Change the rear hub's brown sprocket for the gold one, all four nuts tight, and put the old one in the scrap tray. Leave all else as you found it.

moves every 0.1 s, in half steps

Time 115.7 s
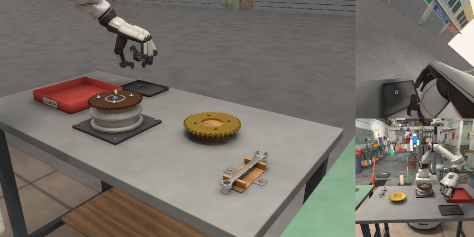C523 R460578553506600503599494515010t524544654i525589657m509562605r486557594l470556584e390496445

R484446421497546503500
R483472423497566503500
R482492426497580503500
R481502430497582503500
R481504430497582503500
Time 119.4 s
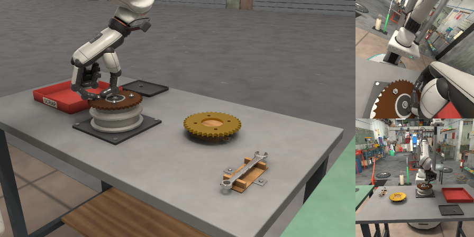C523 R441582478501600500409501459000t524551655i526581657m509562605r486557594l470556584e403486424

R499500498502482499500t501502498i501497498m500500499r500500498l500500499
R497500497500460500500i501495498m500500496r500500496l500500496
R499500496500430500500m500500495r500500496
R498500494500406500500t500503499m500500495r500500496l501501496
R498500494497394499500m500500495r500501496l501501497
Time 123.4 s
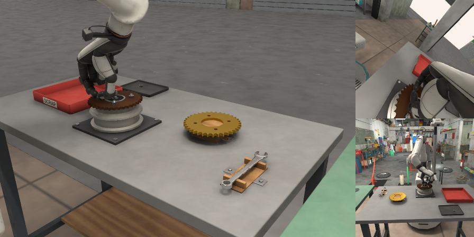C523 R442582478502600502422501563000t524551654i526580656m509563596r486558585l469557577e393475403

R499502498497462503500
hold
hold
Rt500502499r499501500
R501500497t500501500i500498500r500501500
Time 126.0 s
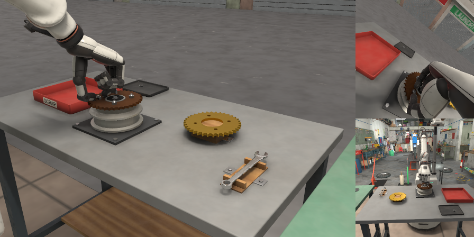C523 R443581477500600501567500574008t524546654i525588656m509562605r486557594l470555584e363470380

R497498499500528500500
R497500499500532500500
R500500500499534498500
R500500500497540499500
R499498498498546501500
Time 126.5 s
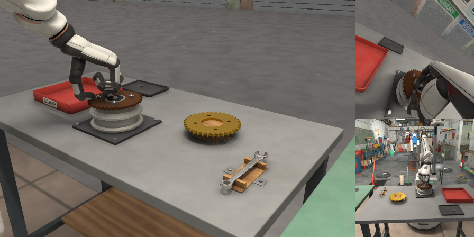C523 R442582477500600501585499553008t524546654i525588656m509562605r486557594l470555584e364470379

R499498498498560501500
R499500498497572499500
R498500501497584499500
R497500499497594499500
R496502499496600501500
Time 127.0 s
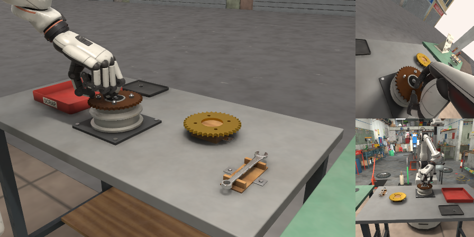C523 R442581477501600502598500479008t524546654i525588656m509562605r486557594l470555584e372470392

R496502499497604503500
R496502501497606503500
R496502501497606503500
R496504501497606503500
R496504501498606505500
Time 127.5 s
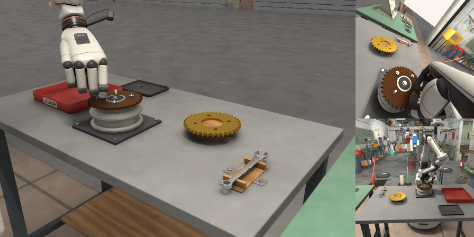C523 R441581477502600502544501410008t524546654i525588656m509562605r486557594l470555584e384478418

R496502501499606504500
R497502503501606504500
R499502503501606504500
R501500502501608504500
R500498500501600504500
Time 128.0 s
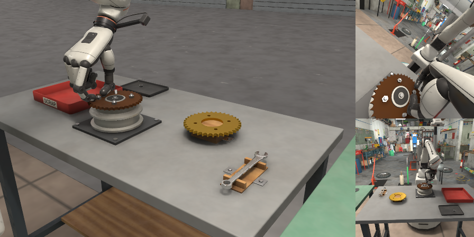C523 R441582478502600499438501421008t524546654i525588656m509562605r486557594l470555584e399487427

R500498500503578503500
R500498500505552502500
R497498499505524502500
hold
hold
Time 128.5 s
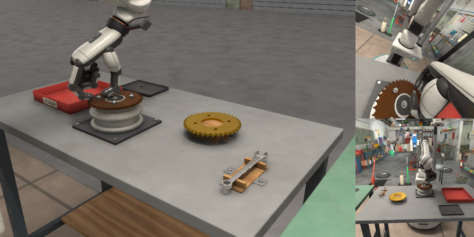C523 R441582478501600499411501454008t524546654i525588656m509562605r486557594l470555584e403486424

R500498500
hold
hold
R499498498
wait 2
R499500498t500504500i500496500
R499502498i500495500
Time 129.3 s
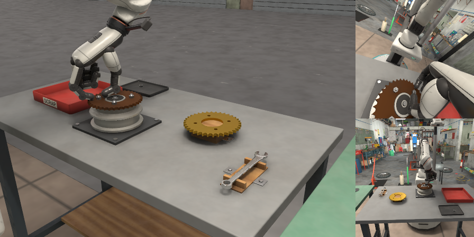C523 R441582478501600500412501453005t524548654i525586657m509562605r486557594l470555584e403486424

R499502498500498500500t500504500
Rt500503500i501495500
Ri500495500
R499498498500496500500t500498500i501495500
R499498498500480500500t500499500i500499500
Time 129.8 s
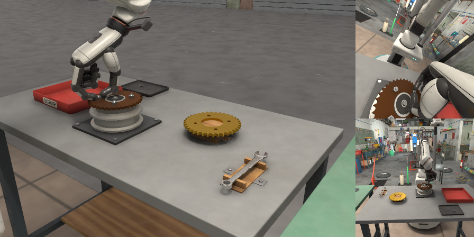C523 R441582478501600500414501450000t524550654i526581657m509562605r486557594l470555584e403487424

R499500496500458500500t500502499i500498499m500500499r500500498l500500499
R499500496500430500500i500497498m500500496r500500496l500501497
R499500496500406500500t501504499i501496498m500500495r500500496l501500496
R499500496499394498500m500500495r500500496l501501496
R498500494499390498500t500503499m500500496r500500496l501501497
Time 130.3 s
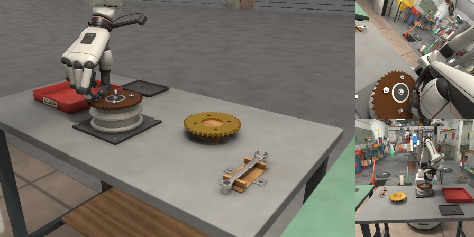C523 R441582478500600502475502403000t525551654i526581656m509562599r486557589l470556580e395485427

R500500494497392497500m500500496r500501496l500501497
R501500496497392497500l500501498
R501500496497390499500r499501498
R502500495499390498500
R502500495501390497500
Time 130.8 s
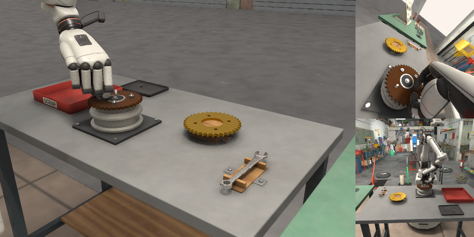C523 R441582477499600501562501422000t524550654i526580656m509562596r486558586l470557577e380475412

R502500495501392497500
R503500497501398497500
R501500497501400497500
R501500497502404499500
R501500497502408499500
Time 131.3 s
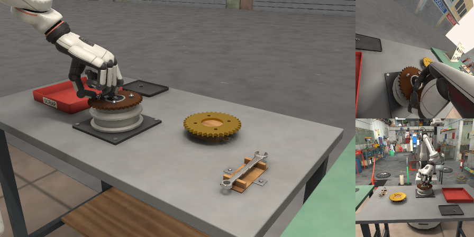C523 R442582477499600500599501517000t524551654i526580656m509562596r486558586l470557577e369470387

R501500497504426499500
R501500497504440499500
R501500497502452499500
R501500497502460499500
R501500497502466499500
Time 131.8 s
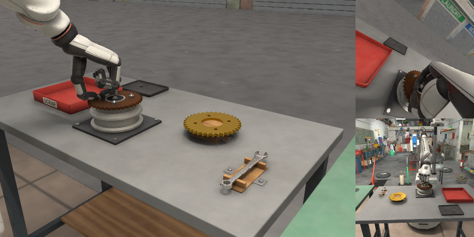C523 R442582477500600500578500563000t524551654i526580656m509562596r486558586l470557577e364470380

R501500497502472499500
R501500497503474501500
R501502497503476501500
R501502497502476499500
R501502497502474499500
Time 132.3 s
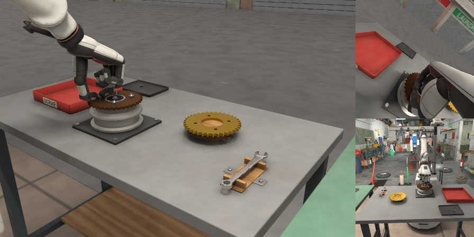C523 R443582477501600500560499580000t525551654i526580656m509562596r486558586l470557577e364470380

R501502497501474502500
R500502500501472502500
R500502500501468502500
R500502500501464502500
R500502500501458502500
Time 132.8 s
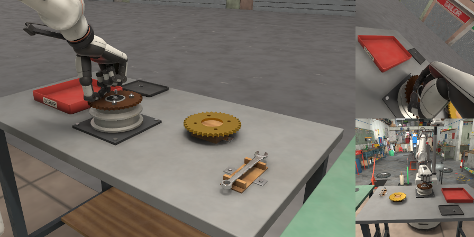C523 R443582477501600500534500594000t524551654i526581656m509562596r486558586l470557577e367470384

R500502500503452501500
R500502500503444501500
R500502500501436502500
R500502500499426503500
R500502500499418503500
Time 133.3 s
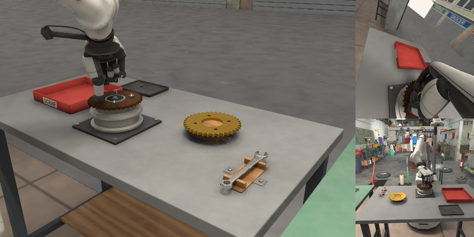C523 R443582478502600500473500596000t524551654i526580656m509562596r486558586l470557577e378471392

R498502501499410503500
R498502501499406504500
R498502501499418504500
R500504500499440503500
R499504498497466503500
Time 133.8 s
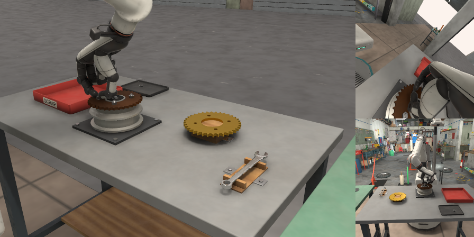C523 R442582479502600502419501558000t525551654i526580656m509562596r486558586l470557577e395476405

R499504498497486503500
hold
hold
R499500498t500502499i500498499
R499500498500502500500t500501500i500499500
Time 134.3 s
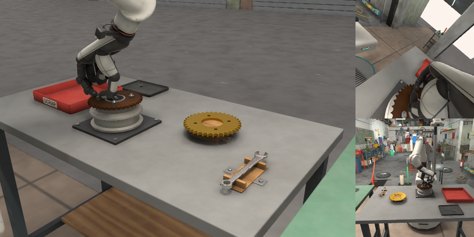C523 R442582479500600500415500553000t525551654i526580656m509562596r486558586l470557577e397478407

Rt500499500i500501500
R499500498500502500500t500498500i500502500
Rt500497500i500503500
R499498498500504500500t500497500i500503500
R501498497500522500500t500497500i499504500m500500501r500500501
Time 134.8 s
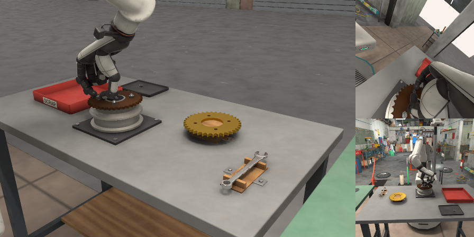C523 R442582479501600500416500555003t524548654i526583656m509562596r486558586l470557577e397477407

R501498497500544500500i499504500m500499505r500500503l500499502
R501498496502572499500t500498501m500499507r500501504
R501496496502594499500m499500507r500501505l500499502
R500496494501598497500m499500503r500500503l500500502
R500496494503592497500m500500503r500500503l501500502
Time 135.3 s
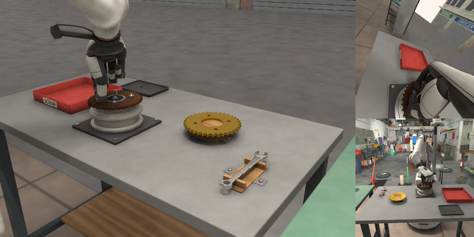C523 R443582478499600499480501598008t524546655i525588657m509561603r486558591l469556580e383472395

R500496494503584497500m500500502r500499502l501500502
R501496496502572495500r500499502l501500502
R499496496501560496500l500500502
R497496497501552497500l500500502
R499498498501544497500
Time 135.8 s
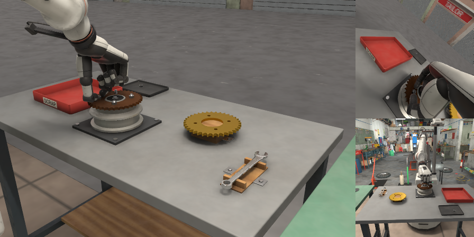C523 R443582477499600500539500592008t524546655i525588657m509561605r486557594l469556584e367470384

R499498498501540496500l501499501
R499498498501534496500l501499501
R497498499499530498500
R500498500499526498500
R500498500499526498500
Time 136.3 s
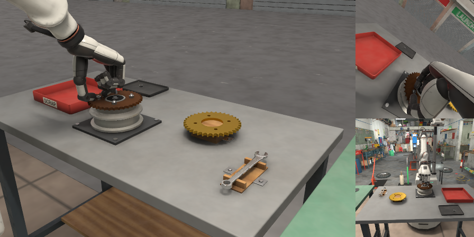C523 R443581477500600501565499576008t524546655i525588657m509561605r486557594l470555585e364470380

R499498498499528498500
R499498498500528500500
R499498498500532500500
R499500498497536499500
R499500498497540499500
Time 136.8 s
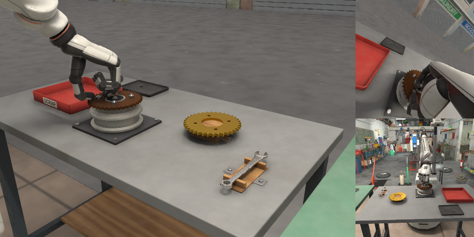C523 R442581477499600501583500556008t524546655i525588657m509561605r486557594l470555585e364470379

R500498500499546498500
R499498498499558498500
R497500499498572501500
R497500499498584501500
R497500499498594501500
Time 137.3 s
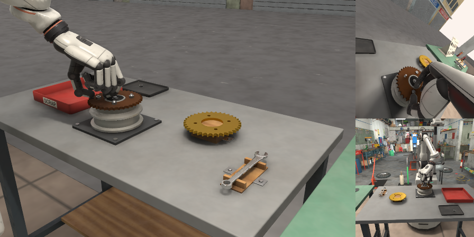C523 R442581477500600503599500489008t524546655i525588657m509561605r486557594l470555585e370470387

R496502501496600501500
R496502501496606501500
R496504501497606503500
R494504500498606505500
R496504501498606505500
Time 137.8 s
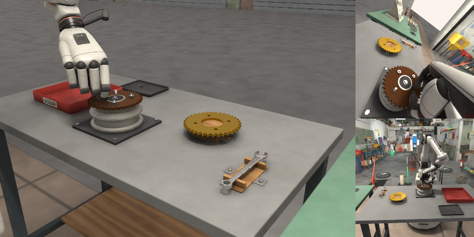C523 R441581477502600502552501415008t524546655i525588657m509561605r486557594l470555585e381476414

R496502501498606505500
R496502501499608504500
R499502503499608504500
R499502503501608504500
R499500503501608504500
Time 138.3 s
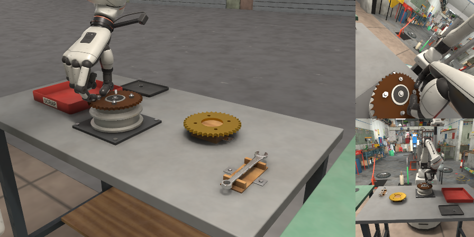C523 R441582478502600500447501415008t524546655i525588657m509561605r486557594l470555585e396485427

R500498500503598503500
R502498499503578503500
R500498500503552503500
R498498501503524503500
hold
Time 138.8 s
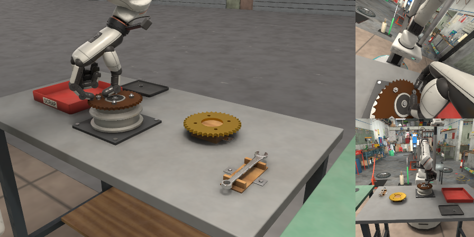C523 R441582478501600499411500454008t524546655i525588657m509561605r486557594l470555585e403487425

hold
R499498498
R499498498503492501500
R499498496503474501500
R497498497500460500500
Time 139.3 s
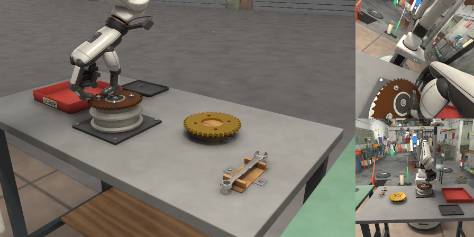C523 R441582478500600501418501442008t524546655i525588657m509561605r486557594l470555585e402487425

R497500499499452498500
R497500499500458500500
R499498498500478500500
hold
hold
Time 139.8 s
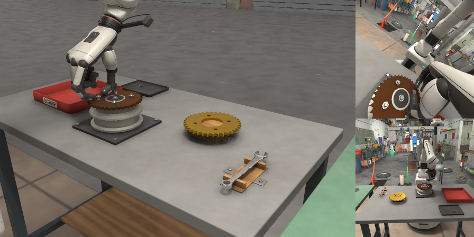C523 R441582478500600501434501425008t524546655i525588657m509561605r486557594l470555585e400486427

hold
R499502496500498500500t500505500i500496500
Ri500495500
R499502498
Rt500503500i501495500
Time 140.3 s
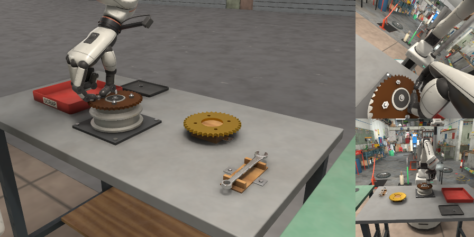C523 R441582478500600501435501424001t524550655i525584657m509561605r486557594l470555585e400487427

R499498498500498500500t500498500i501495500
R499498498500494500500t500499499i500499499
R499500498500478500500t500501498i500499498m500500498r500500498l500500498
R499500496500456500500t500503498i500498498m500499495r500500496l501500496
R499498496499428498500t501505498i501496498m500500495r500500496
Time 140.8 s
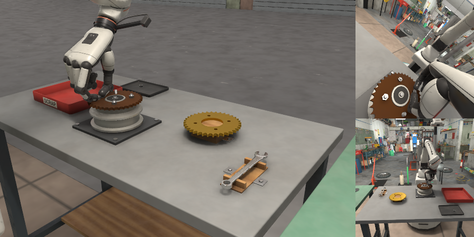C523 R441582478500600501456501410000t524550653i526581656m509561602r486557591l470555582e398486427

R498498494499404498500i501495499m500500495r500500496l501501496
R500498494499392498500t501505499m500500495r500500496l501501496
R500498494499392498500t500505499r500500496
R502498495499394498500i500495498m500500496r500501496l500501497
R502498495499392498500m500500496r500501496l500501497
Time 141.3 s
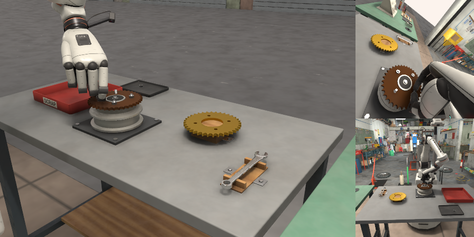C523 R441582477499600501553501415000t524551654i526580656m509561595r486557585l470557576e383477417

R502498495499392498500t501505498m500500496r500501496l500501497
R502498495501394497500m500501496r499501497l500501497
R503498497501398497500
R503498497502402499500m500502498r499502498l500501498
R503498497502404499500
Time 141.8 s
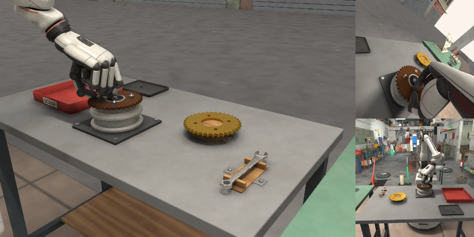C523 R442582477499600499600501497000t524551654i526580656m509563590r486559581l469559573e372470392

R501498497504408499500
R501498497504424499500m500501499r500502499l500501500
R501500497504438499500
R501500497504450499500
R501498497504460499500
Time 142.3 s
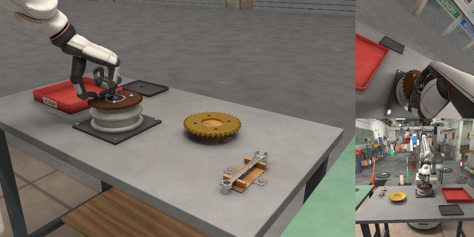C523 R442582477500600500582500557000t524551654i526580656m509564589r486561580l469560572e365470380

R501498497503468501500
R501500497503472501500
R501500497502474499500
R501500497502474499500
R502500499503476501500
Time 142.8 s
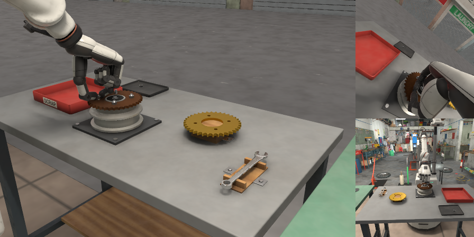C523 R443581477501600500564499577000t525551654i526580656m509564589r486561580l469560572e364470380

R502500499501476502500
R501500497501474502500
R501500497503472501500
R500500500503470501500
R500500500501466502500
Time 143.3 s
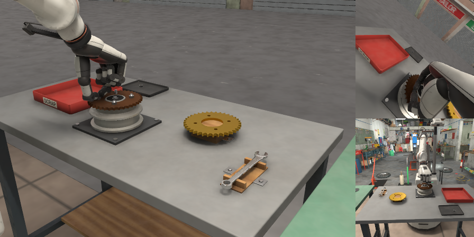C523 R443581477501600500541500591000t525551654i526580656m509564589r486561580l469560572e365470382

R500500500501460502500
R500500500501454502500
R500500500503458501500
R502500499503466501500
R501500497501478502500
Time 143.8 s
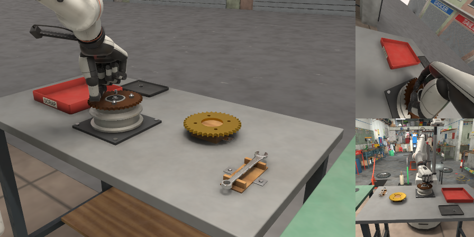C523 R443581478501600501505499600000t525551654i526580656m509564589r486561580l469560572e372470388

hold
hold
R499500498i501496498
R499498498501502502500t500502499i500498499
Rt500499500i500501500
R499498498500502500500
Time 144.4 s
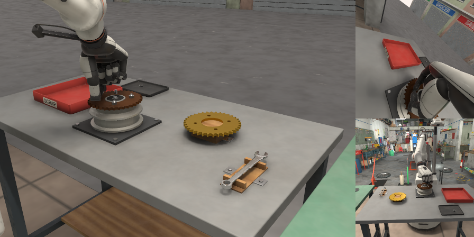C523 R443581478500600501504499600000t525551654i526580656m509564589r486561580l469560572e373470389

Rt500497500i500502500
R499498498500504500500t500497500i500502500
R501498497500514500500t500495500i499505500
R501498497500524500500t500497500m500499503r500499502l500499502
R499498498500536500500i499504500m500499508r500498506l500500504
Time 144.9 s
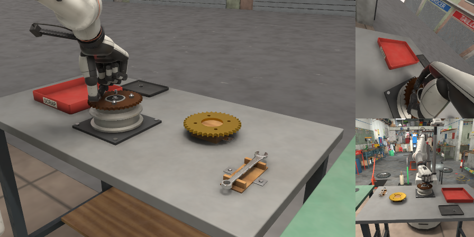C523 R443581477500600500512500599006t525547654i525584656m509564589r486561580l469560572e371470387

R497498499499546498500m500499508r500498505l501498505
R497498497499546498500t500500501m500500509r500498509l501497508
R499498498501540497500m500500504l501498505
R499498498501534497500m500500503r500499507l500500504
R499498498499530498500m500500503r500500503l501500502
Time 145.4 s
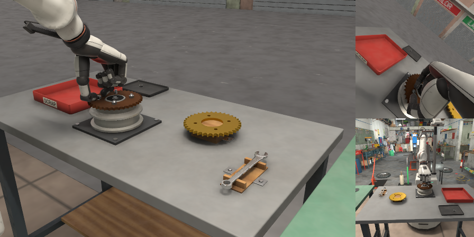C523 R443581477500600501552500586008t525546655i525588656m509563600r486557591l469557581e364470381

R499498498499528498500r500500502
R499500498499526498500m500500503r500500501l501499502
R499500498500526500500m500500503
R500498500500526500500
R497500499499528498500
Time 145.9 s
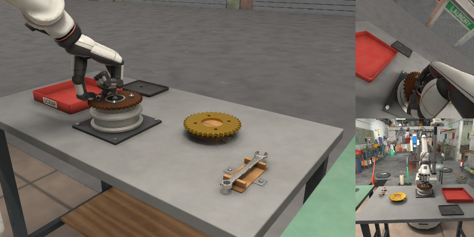C523 R443581477499600501572499569007t525546655i525588656m509562604r486557594l470556584e363470379

R499500498497532499500
R499500498498536501500
R499498498500542500500
R499498498499552498500
R499500498497560499500
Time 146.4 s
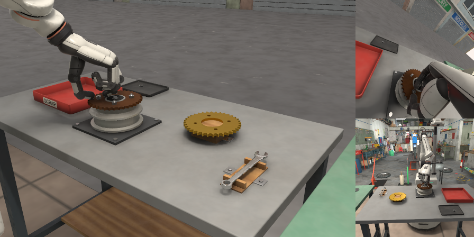C523 R442581477500600502593500537007t525546655i525588656m509562605r486557594l470556584e365470380

R497500499498572501500
R497500499498586501500
R497502499498598501500
R496504501496602501500
R496502501496604501500
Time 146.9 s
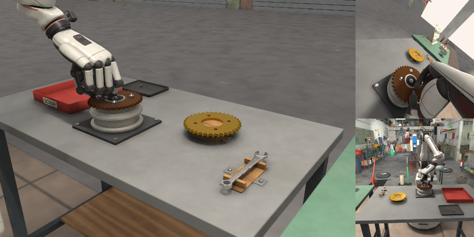C523 R442581477501600503590500456007t525546655i525588656m509562605r486557594l470556584e374471399

R494502500497602503500
R494504500498602505500
R496504501498604505500
R496504501498592505500
R496502501499572504500
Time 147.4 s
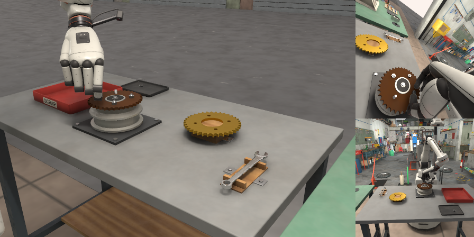C523 R441581477502600501517500401007t525546655i525588656m509562605r486557594l470556584e387480422

R497502499501544504500
R497500499501520504500
hold
hold
hold
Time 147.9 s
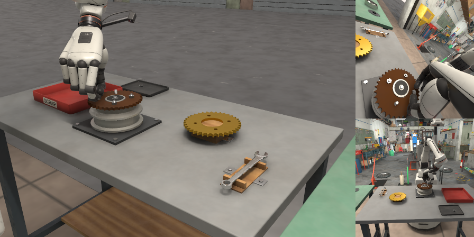C523 R441581478500600501496501400007t525546655i525588656m509562605r486557594l470556584e390482425

R499502496500498500500t500505500i501496501
hold
R499500498500498500500i501495500
Rt500498500i500494500
hold
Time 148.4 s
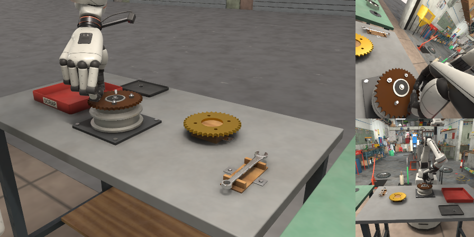C523 R441582478500600501497501400001t525549655i526581657m509562605r486557594l470556584e390482425

R501500496500496500500i500495500
R501500496500478500500t500502499i500499498
R499498498500454500500t501505498i501497497m500500497r500500497l500500498
R501498497500426500500t501507497i501496497m500499495r500500496l501500496
R501498496502404499500t500505498r500500496l501501496
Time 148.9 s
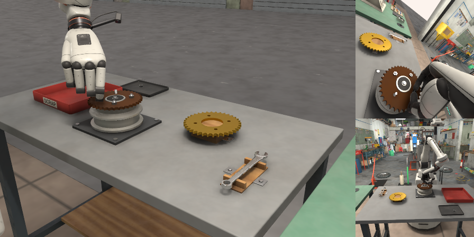C523 R441582477500600500531500405000t525550654i526580656m509562602r486557591l470556582e385479420

R501496496502394499500t500505498i501495498m500500495r500500496l501501496
R502496495501392497500m500500496r500500496l501501497
R503496497501392497500m500500496r500501496l500501497
R503496497501394497500m500500496r500501496l500501497
R501498497502398499500i501495498m500500496r500501496l500501497
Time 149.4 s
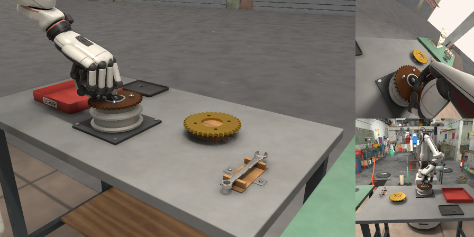C523 R442582477499600500599501485000t524551654i526580656m509562595r486558585l470558576e373471395

R501498497502402499500m500500496r499501496l500501497
R501498497504416499500m500501496r499501496l500501497
R501498497504430499500
R501498497504444499500m500502498r500502498
R501498497504454499500
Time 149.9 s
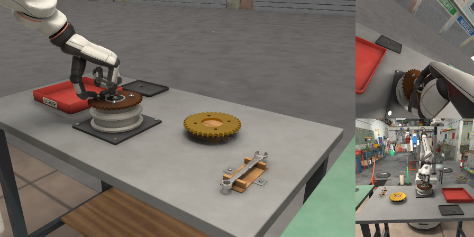C523 R442582477500600500585500552000t524551654i527580656m509564590r486559580l469559573e365470380

R501498497504462499500
R501498497502468499500
R501498497502472499500
R499500498503474501500
R501500497503476501500
